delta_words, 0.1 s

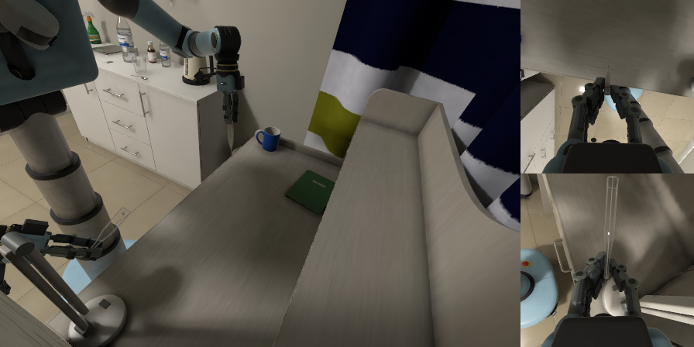R -315 525 304, 77 57 30, 60 -47 -65, 0. L -55 372 708, 10 98 -15, -27 -12 -95, 10. Camera 644, 8 63 77, 99 -12 0

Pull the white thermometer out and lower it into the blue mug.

R right 0 L right 20 down 2 away 37 tipaway 7 cw 5 tipright 5 close 10
